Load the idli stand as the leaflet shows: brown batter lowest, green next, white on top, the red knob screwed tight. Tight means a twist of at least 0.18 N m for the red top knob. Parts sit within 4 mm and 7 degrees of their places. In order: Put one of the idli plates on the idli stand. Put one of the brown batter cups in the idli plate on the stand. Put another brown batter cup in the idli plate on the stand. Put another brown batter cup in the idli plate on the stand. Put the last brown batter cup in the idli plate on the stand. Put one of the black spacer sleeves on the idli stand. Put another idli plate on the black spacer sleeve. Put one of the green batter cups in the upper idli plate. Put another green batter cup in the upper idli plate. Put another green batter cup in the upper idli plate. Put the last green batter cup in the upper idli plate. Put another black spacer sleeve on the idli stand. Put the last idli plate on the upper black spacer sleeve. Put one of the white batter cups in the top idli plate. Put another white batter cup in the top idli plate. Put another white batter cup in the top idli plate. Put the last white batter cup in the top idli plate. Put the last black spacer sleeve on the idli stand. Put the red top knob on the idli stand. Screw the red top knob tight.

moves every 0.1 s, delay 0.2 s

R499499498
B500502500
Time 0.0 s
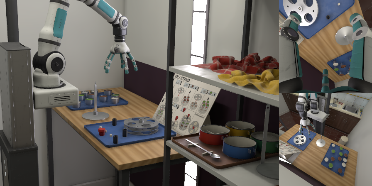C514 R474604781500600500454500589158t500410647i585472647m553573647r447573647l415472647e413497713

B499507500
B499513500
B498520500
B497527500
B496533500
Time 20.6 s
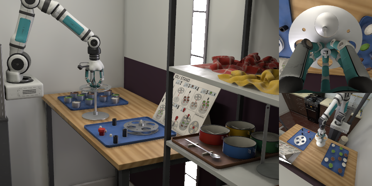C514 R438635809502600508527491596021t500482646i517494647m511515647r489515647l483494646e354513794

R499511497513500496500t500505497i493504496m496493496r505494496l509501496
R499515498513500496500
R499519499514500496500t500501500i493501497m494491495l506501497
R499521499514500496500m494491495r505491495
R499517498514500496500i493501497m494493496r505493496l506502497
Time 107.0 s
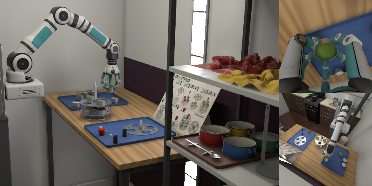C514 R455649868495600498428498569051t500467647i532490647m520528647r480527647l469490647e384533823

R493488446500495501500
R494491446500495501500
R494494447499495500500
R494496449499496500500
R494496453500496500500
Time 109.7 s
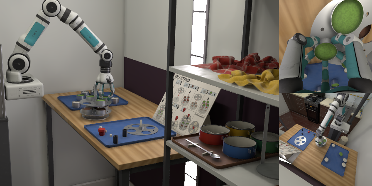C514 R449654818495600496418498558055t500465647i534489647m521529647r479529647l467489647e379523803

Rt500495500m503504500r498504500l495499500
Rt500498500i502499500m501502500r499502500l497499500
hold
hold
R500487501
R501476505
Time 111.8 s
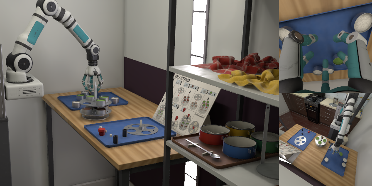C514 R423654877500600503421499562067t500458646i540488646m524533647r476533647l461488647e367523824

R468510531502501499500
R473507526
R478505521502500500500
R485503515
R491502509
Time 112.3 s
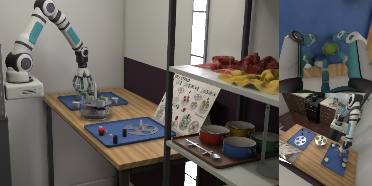C514 R406660893502600505422499563067t500458646i540488646m524533647r476533647l461488647e362525832

R495500503
R498499500
hold
hold
R500509499
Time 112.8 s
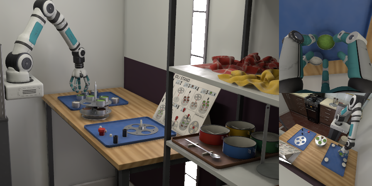C514 R403661897502600506422498563067t500458646i540488646m524533647r476533647l461488647e362526833

R499518499
R499521499
R499519499t500501500i499500500m499498500r501498500l503501499
R500514499t500504500i496501500m497496500r503496500l506502499
R500509498r503496500
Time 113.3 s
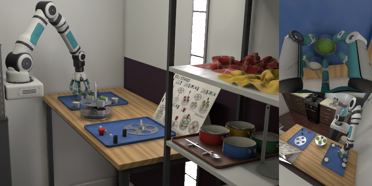C514 R403669897502600506422498562066t500458646i539488646m524533647r476533647l462488647e364530838

R500504498t500504500i496501500m497496500r503496500l505501500
Rt500504500i496501500m497496500r503496500l504501500
Rt500504500i496501500m497496500r503496500l504501500
Rt500504500i496501500m499500500r503496500l499500500
Rt500502499i496501499m497496498r503496498l505501498
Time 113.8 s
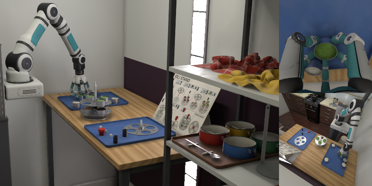C514 R403672897502600506422498562054t500465647i534489647m521528647r480528647l467489647e365531839

Rt500507497i490503496m492490495r507490495l512504495
R499497498t500512495i483505493m488484492r511485492l519506492
R500485493500501500500t500513495i483506492m488484492r511485492
R501472485500502500500i483506493
R503466471500504500500
R503467458500505500500m489485493
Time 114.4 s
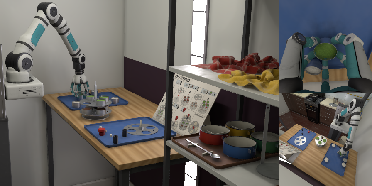C514 R403668895502600506423498563051t500466646i533489646m520527646r480526646l469489646e363527835

R504469451500506500500
R504471449500507500500
R504473448499508500500
R503474448499508500500
R503474448499508500500
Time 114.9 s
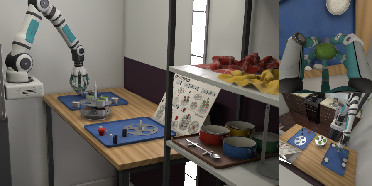C514 R405652873503600506430497571051t500466646i533489646m520527646r480526646l469489646e355516814

R503475447500508500500
R503476447499509500500
R503477447499509500500
R505477446499508500500
R507477446499508500500
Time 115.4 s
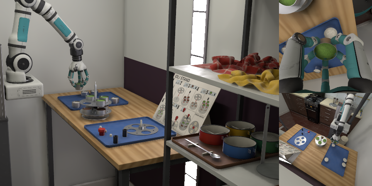C514 R407639845504600506442498581051t500466646i533489646m520527646r480526646l469489646e340511795

R512479447499509500500m490484493l517507493
R517481448499508500500
R523484449499508500500
R528489452499508500500
R528501459499507500500
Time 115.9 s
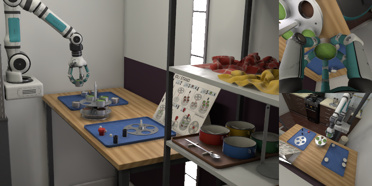C514 R414628818505600506455497589051t500466646i533489646m520527646r481526646l469490646e329510790

R526514467499506500500
R517526479499505500500
R509531490499504500500
R503528497499503499500
R500520499499502499500
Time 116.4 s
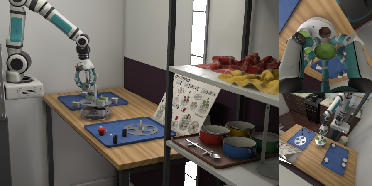C514 R425634801504600505465497594051t500466646i533489646m520527646r481526646l469490646e343511792

R499510499
hold
hold
hold
R500510500
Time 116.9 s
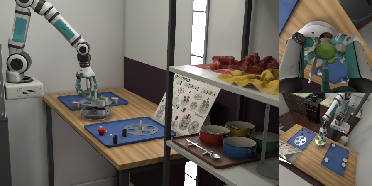C514 R426642801505600504468498595051t500466646i533489646m520527646r481526646l469490646e347511793

R500520500
R499523499
R499520499
R499515499
R500510500t500509497i487504495m492488495r508489495l513505495
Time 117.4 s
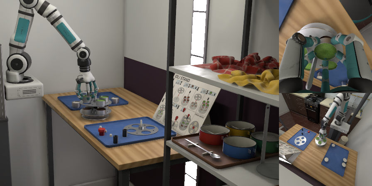C514 R426651801505600504468498595051t500466646i533489646m520527646r481526646l469490646e354513793

R500505500t500503499i495501499m497496499r503496499l505502499
Rt500499500i501500500m500501500r500501500l499500500
hold
Rt500499500m500500499r500500499
Ri501500500m501500500r500500499l499500500
Rt500497500i502499500m502502500r498502500l498499500
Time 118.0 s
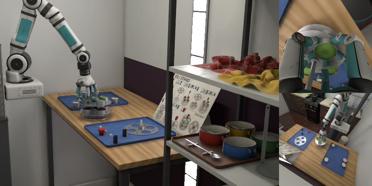C514 R426654801505600504468498595055t500464646i535489646m521529647r480528647l467489646e357513793

Ri503499500r498502500l498499500
Rt500499500i502499500
Rm501502500r498502500l498499500
Rt500499500r499502500
Rt500499500l498500500
Rl499500500
hold
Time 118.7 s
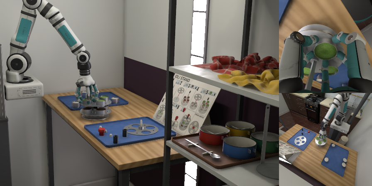C514 R426654801505600504468498595062t500461646i537488646m523532647r477531646l463488646e357513793

hold
R499487497
R497475493
R495474478500501500500
R496482462500503501500
R503492451500505501500
R513500448499507501500
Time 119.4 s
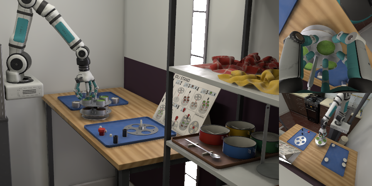C514 R425645795505600504469498595062t500461646i537488646m523532647r477532646l463488646e348511791

R522506450499508501500
R529509453499508501500t500501500i499501500m499498500r501499500l501500500
R533512456499508501500t500505500i496502500m497496500r503496500l505502500
R536513458498509501500t500508500i492503500m495493500r505493500l508503500
R538514460498509501500t500510500i490503500m493491500r506492500l510503500
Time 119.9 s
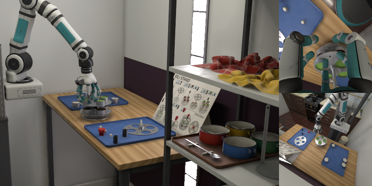C514 R435646769504600503481498598061t500461646i537488646m523531647r477531646l463488646e362515784

R539514462499509501500t500504500i494502500m497496500r503496500l505501500
R540514463499509501500t500504500i495501500m497496500r503496500l505501500
R540513464499509500500t500501500i499500499m498498499r501499499l502501499
R540514465499509500500t500505498i493502497m495493497r505494497l507503497
R539514465499509500500t500502500i498501500m499499500r501498500l502501500
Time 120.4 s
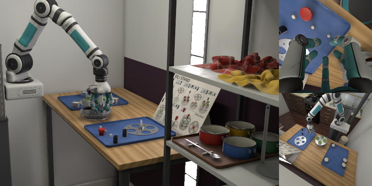C514 R456654749501600501498499600041t500471646i527491646m517523647r483523647l473491647e383528773

R538513466499508500500t500502500i498501500m498497499r502498500l503501500
R535511469499507500500t500506498i493503497m495493496r505493497l508502497
R529509473499505500500t500500501i500500501m501501501r500501501l499500501
R522507478499504500500t500502499i497501499m498498499r502497499l503501499
R515504484t500497502i504498503m504505503r497504503l495498503
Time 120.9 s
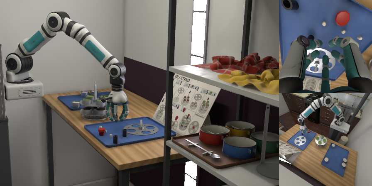C514 R477661731500600500512500599027t500477645i521493644m512516644r488517644l480493644e399545764

R509502490500501499500
R503500495t500498501r498503501l496499501
Ri501500500
R499499501
hold
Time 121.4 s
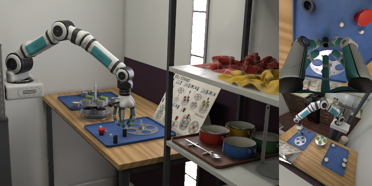C514 R483663725500600500515500599035t500474647i524492647m515521647r485521647l476492647e402551761

hold
hold
hold
R498498501
hold
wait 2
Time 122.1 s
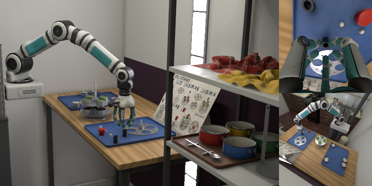C514 R483663725500600500515500599036t500474646i524492646m515521647r485521646l475492646e402551761

R499508501
R500516502
R500519502
R500516501t500502500i499500500m499499500r500499500l501500500
R499512500t500505500i496501500m497496500r502496500l504501500
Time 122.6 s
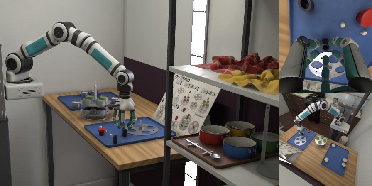C514 R484669726500600500515500599036t500474646i524492646m515521647r485521646l475492646e403554761

R498508500
Rt500505500i496502500m497496500r503496500l504501500
R499500501t500505500i495502500m497496500r503496500l505501500
Rt500505500m497496500r503496500l504501500
Rt500505500i495501500m496495500r503496500l505502500
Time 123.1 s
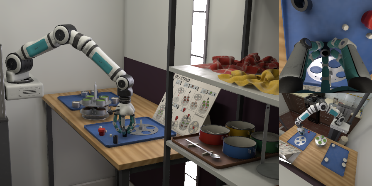C514 R484673726500600500515500599024t500481647i520494647m512516647r488516647l480493647e405556760

Rt500499500i495501500m499499500r500500499l505502500
Rt500499499i497501500r500500499l505502500
R498497500t500505498i496501498m496495497r503496498l503501498
R498486500t500509497i492503495m493491495r506491496l508503495
R497472503t500511495i487504492m491487492r509488493l512504492
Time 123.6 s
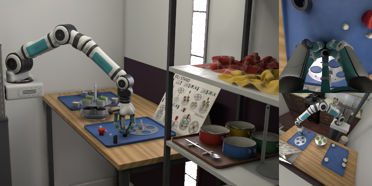C514 R484673726500600500515500599021t500482647i516495648m511515648r488516647l483495648e404555760

R492464513500501500500m491487492r509488493
R486464525t500510495l512504493
R482465534500501500500i489504494
R479467539500501500500
R477469541500501500500
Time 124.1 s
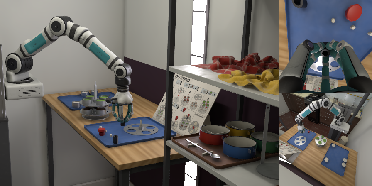C514 R479656735500600500516500599018t500484647i515495646m510514647r490515647l484495647e397542767

R477470541500502501500
R477471541
R477472541501501500500i490505494r507487493l512503494
R477472542501502500500
R477472542
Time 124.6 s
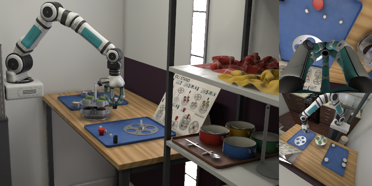C514 R467641756501600499519500598018t500483647i515495646m510514647r490515647l484495647e382526779

R477473542500502501500
R477474542
R477475543501502500500
R476475543
R475476543501501501500
